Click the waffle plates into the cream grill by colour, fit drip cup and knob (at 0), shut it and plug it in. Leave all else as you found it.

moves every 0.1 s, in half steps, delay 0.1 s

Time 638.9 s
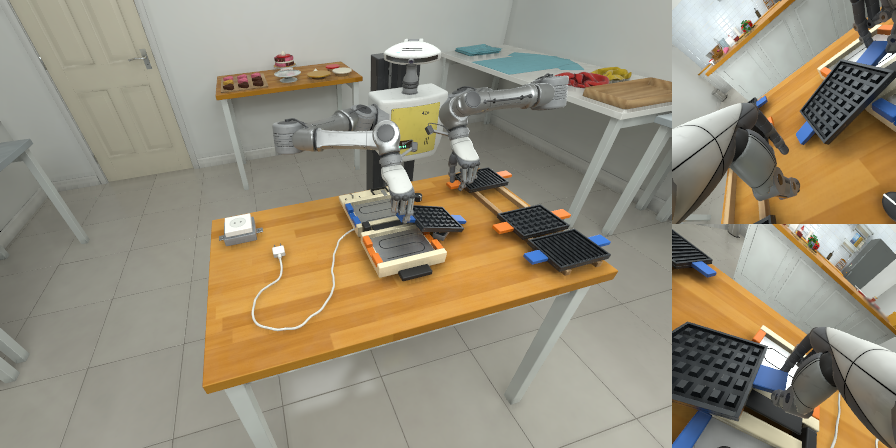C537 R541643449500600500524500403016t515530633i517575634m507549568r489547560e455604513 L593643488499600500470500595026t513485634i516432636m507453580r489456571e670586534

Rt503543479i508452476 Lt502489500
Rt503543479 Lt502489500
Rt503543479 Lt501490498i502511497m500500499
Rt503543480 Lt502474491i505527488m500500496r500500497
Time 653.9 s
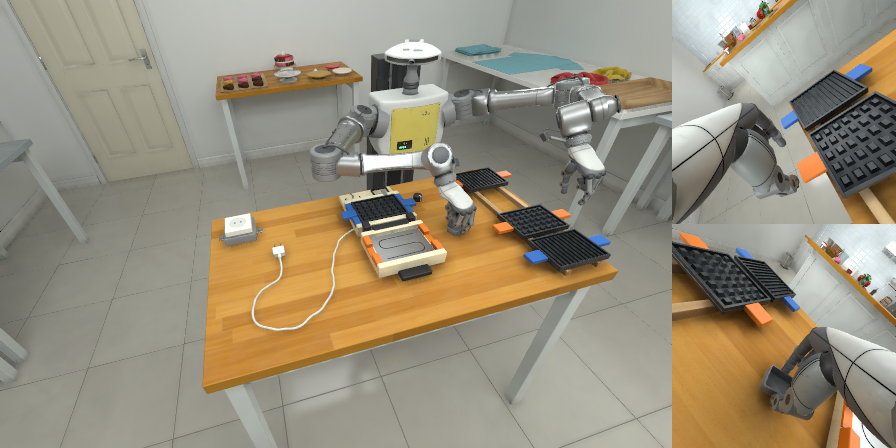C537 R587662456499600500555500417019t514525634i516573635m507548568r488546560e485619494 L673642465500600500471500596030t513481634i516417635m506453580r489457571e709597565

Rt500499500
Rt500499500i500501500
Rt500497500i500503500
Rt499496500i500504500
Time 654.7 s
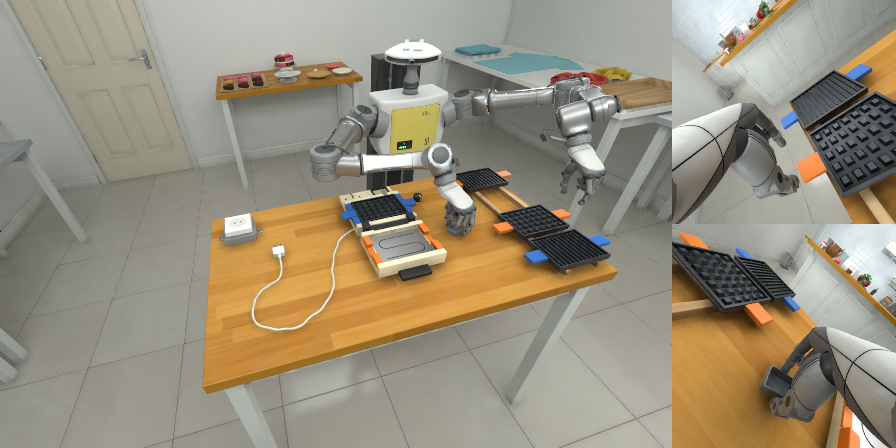C537 R587662456499600500555500417027t514520634i516579635m507548571r489545563e485619494 L673642465500600500471500596030t513481634i516417635m506453580r489457571e709597565

R501458502m500500506r500499505
R511440498499504498500m500500506r500499505
R527432495499510498500
R559446490500520500500
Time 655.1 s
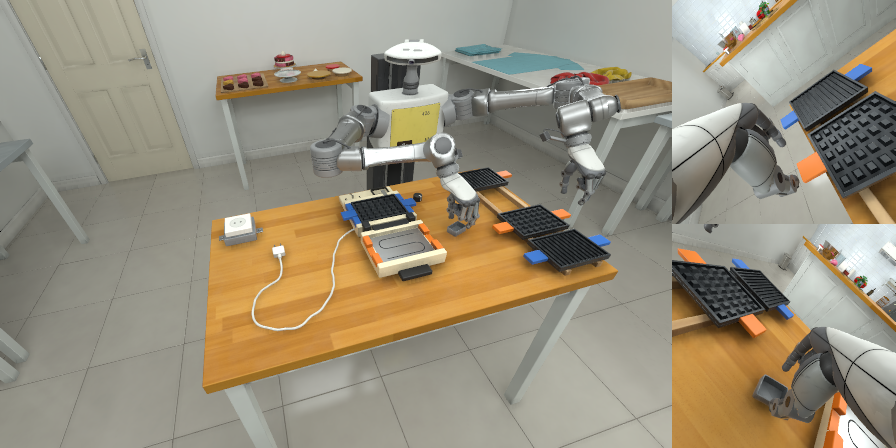C537 R588654456500600499554499416029t513519634i516582635m507547578r489544569e486615494 L673642465500600500471500596030t513481634i516417635m506453580r489457571e709597565

R587462486500528500500e609472477
R602474484500532500500
R602474484500532500500
R585480487500528500500
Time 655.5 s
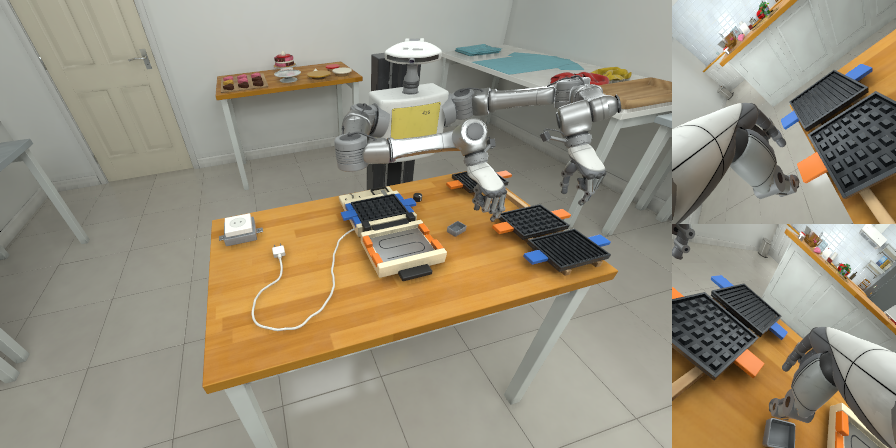C537 R604645453500600500538500408029t513519634i516583635m507547580r489544571e506609490 L673642465500600500471500596030t513481634i516417635m506453580r489457571e709597565

R562484491497522499500
R532492495497512499500
hold
hold
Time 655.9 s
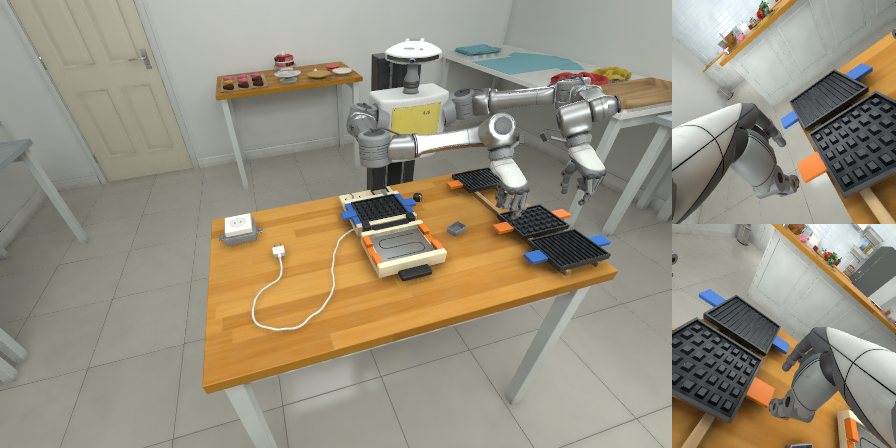C537 R618642450500600500524500403029t513519634i516583635m507547580r489544571e524606490 L673643465500600500471500596030t513481634i516417635m506453580r489457571e709597565

hold
R497516502 L497516502
R494536501 L494536501
R493556500 L491556501
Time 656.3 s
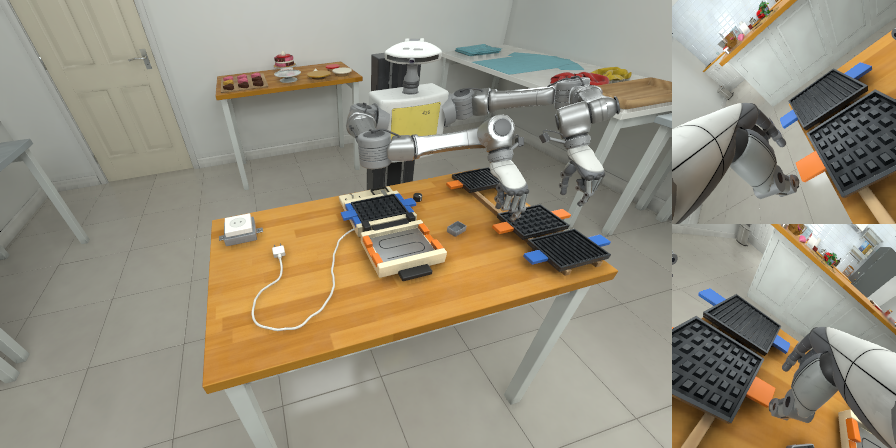C537 R618645450500600500524500403029t513519634i516583635m507547580r489544571e524607490 L673645465500600500471500596030t513481634i516417635m506453580r489457571e709597565

R493562500t500502500i500499500e493538497 L491562501t500499500i500501500
R494556501t501505500i501495500e499530498 L494554501t501496500i500505500
R495542503t501508500i500492500e502524499 L497540502t501492500i500508500
R498522504t501510500i500489500 L498520504t502490500i500511500e499512494
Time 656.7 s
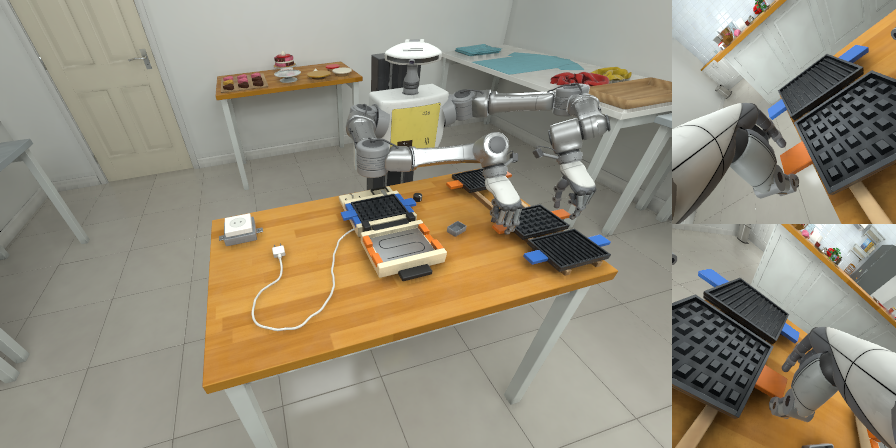C537 R617656450500600500523500403027t514521634i516581635m507547580r489544571e522614489 L672656465500600500471500596028t514480634i516418635m506453580r489457571e710603564

Rt501507500 Lt502490500i500511500e499512494
Rt501511497i502488497m500500499r500500499 Lt500498499i501503499
Rt503529490i505471489m500500497r500500497 Lt501481494i503520493m500500498r500500498
Rt505545479i508457478m500500496 Lt504463485i506536484m500500496r500500497
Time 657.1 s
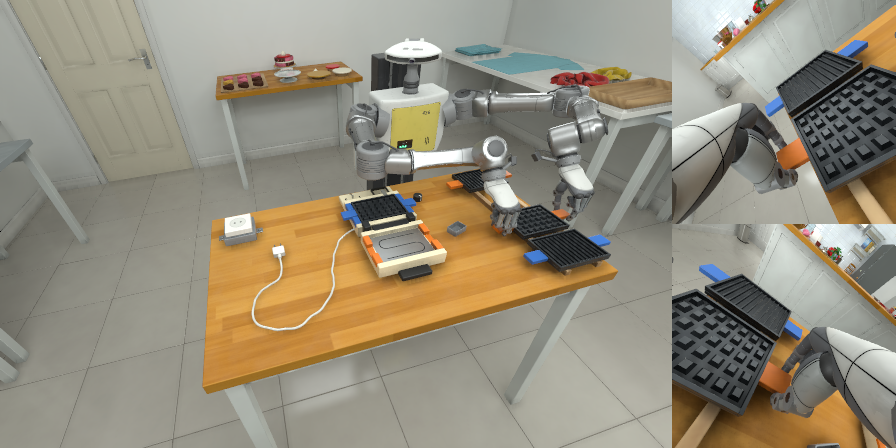C537 R617659450500600500524500403017t515527634i516574635m507547579r489544571e522616489 L672659465500600500471500596019t514474634i517425636m507453580r489457571e710604564

Rt505545479i507457478r500500497 Lt505455479i507543478r500500497
Rt506547478i508455477m500500497r500500497 Lt505456480i507542479m500500497r500500497
Rt506546478m500500497r500500497 Lt506454478i508544477m500500497r500500497
Rt506544479i508453476m500500497r500500497 Lt505456479m500500497r500500497
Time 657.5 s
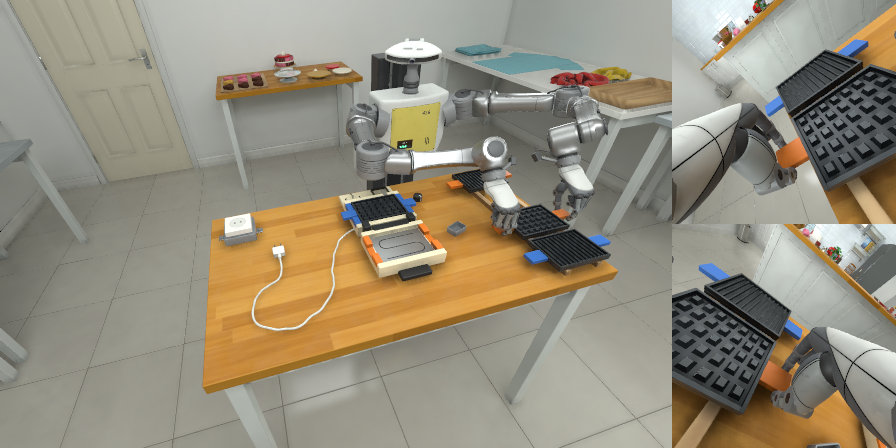C537 R617659450500600500523500403015t515530633i517575635m507547575r489544567e522616489 L672659465500600500470500596015t515471633i517426635m507453576r489457567e710604564

Rt505544479m500500497r500501497 Lt505456480i508546477m500500497r500499497
Rt505544479m500500497r500501497 Lt505457480m500500497r500499497
Rt505544479m500500497r500501497 Lt505457480m500500497r500499497
R498490501t505544479m500500497 L497490502t505457479m500500497r500499497
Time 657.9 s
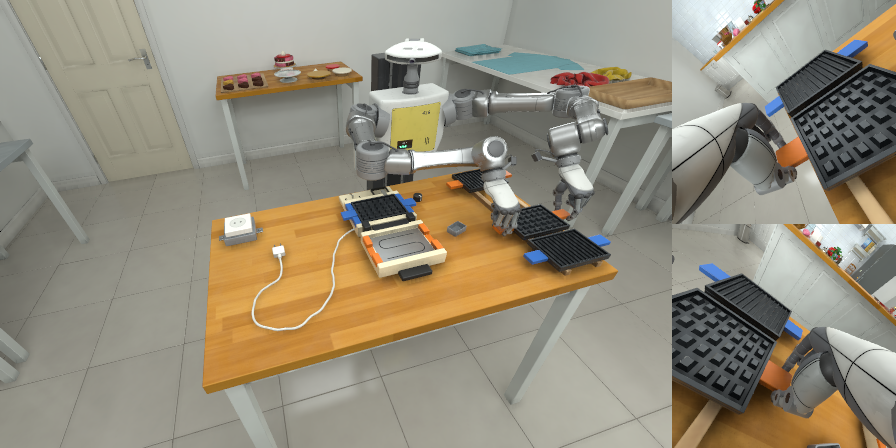C537 R617659450500600500524500403015t515530633i516575635m507547571r489545563e521616489 L672659465500600500471500596015t515470633i516425635m507453572r489456563e710604564

R498460501t505544479m500501497r500501498 L498460501t505457479m500499497
R498424501t505543479 L498426501t505457479r500499498
R498406504t505543479r500501499e512446505 L497406502t505457479r500498499
R498410504t505543479e509444507 L497410502t505457479m500499499
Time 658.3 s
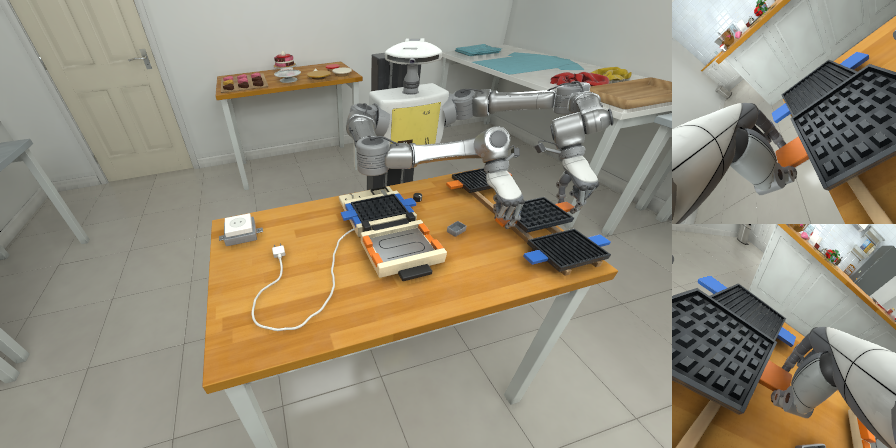C537 R617649450500600500524500403015t515530633i516575635m507548568r489546561e522612489 L672649465500600500471500596015t515470633i516425635m507452568r489454561e710601565

R497442502t505543479e508464505 L497442502t505457480
R497476499t505543479i509452475e510494501 Lt505457480
Rt505543479e509506499 L497496499t505457480i509547476
Rt505543479 Lt504457480
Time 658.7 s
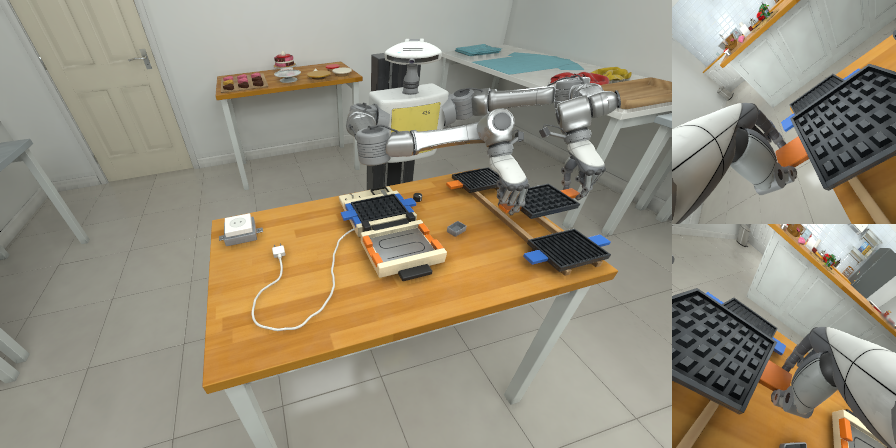C537 R617639450500600500524500403015t515530633i516575635m507548568r489546560e523605490 L672640465500600500471500596016t515470633i516425635m507451568r489453560e709597565

Rt505543479 Lt504457480 B501500499
Rt505543479 Lt505457479i509547476 B506497490
Rt505543479 Lt505457479 B516493474
Rt505543479 Lt505457479 B527488457
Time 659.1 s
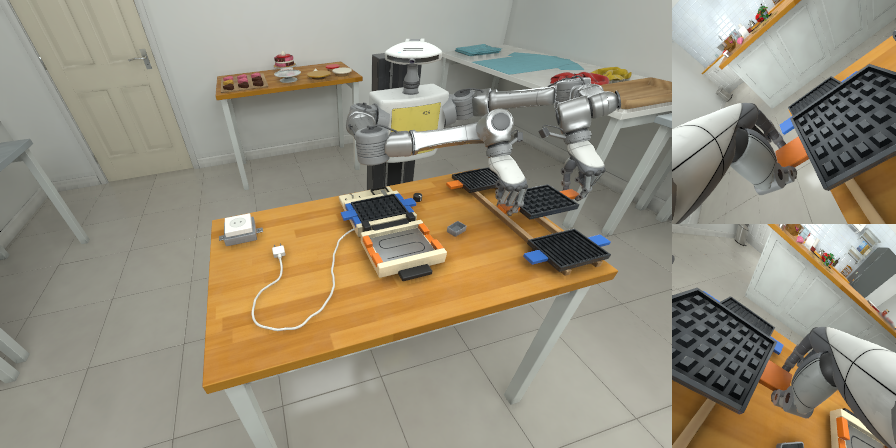C537 R614639448500600499522500402015t515530633i516575635m507548568r489546560e521605489 L669639462500600499473500596016t515470633i516425635m507451568r489453560e708596562

Rt505543479 Lt504457480 B536484444
Rt505543479 Lt504457480 B540481436
Rt505543479 Lt504457480 B540481435
Rt505543479 Lt504457480 B536483441
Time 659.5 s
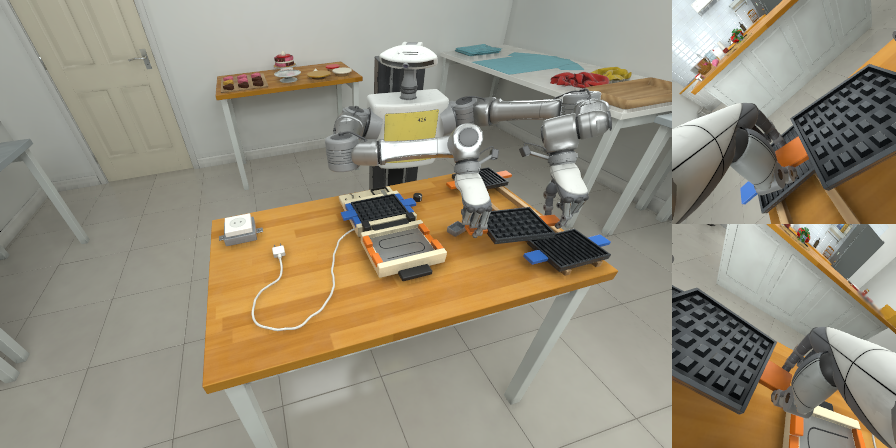C537 R585640428500600500508500400015t515530633i516575635m507548568r489546560e499605483 L642640434500600500487500599016t515470633i516425635m507451568r489453560e694597527

Rt505543479 Lt504457480 B529487453
Rt505543479 Lt504457480 B519491469
R504494507t505543479 Lt504457480 B508496487
Rt505543479 Lt504457480
